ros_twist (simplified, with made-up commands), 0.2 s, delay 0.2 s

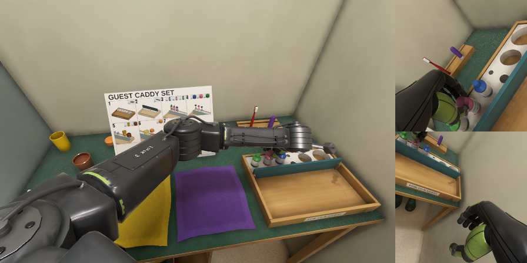R 386 -382 195, -1 -2 -100, 97 24 -1, 42, tips 15 18 124, 21 75 125, 4 75 125, -12 76 122, -28 78 109. L 617 14 102, 4 10 -99, -96 -28 -7, 15, tips 14 -33 124, 22 -61 125, 4 -64 125, -12 -58 122, -28 -60 110. Base. Head 30 42. Camera 94 39 610, 64 37 -67, 50 -87 0

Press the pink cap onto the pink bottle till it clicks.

right_twist: {linear: {x: 0.000, y: 0.000, z: 0.000}, angular: {x: 0.00, y: 0.00, z: 0.00}}
right_gripper: {position: 0.042}
right_thumb: {thumb_x: 0.000, thumb_y: 0.000, thumb_z: 0.000}
right_index: {index_x: 0.000, index_y: 0.000, index_z: 0.000}
right_middle: {middle_x: 0.000, middle_y: 0.000, middle_z: 0.000}
right_ring: {ring_x: 0.000, ring_y: 0.000, ring_z: 0.000}
right_little: {little_x: 0.000, little_y: 0.000, little_z: 0.000}
left_twist: {linear: {x: 0.001, y: 0.003, z: -0.006}, angular: {x: 0.00, y: 0.00, z: 0.00}}
left_gripper: {position: 0.000}
left_thumb: {thumb_x: 0.004, thumb_y: -0.005, thumb_z: -0.005}
left_index: {index_x: 0.000, index_y: 0.000, index_z: 0.000}
left_middle: {middle_x: 0.000, middle_y: 0.000, middle_z: 0.000}
left_ring: {ring_x: 0.000, ring_y: 0.000, ring_z: 0.000}
left_little: {little_x: 0.000, little_y: 0.000, little_z: 0.000}
cmd_vel: {linear: {x: 0.000, y: 0.000}, angular: {z: 0.00}}
head: {pan: 0.00, tilt: 0.00}
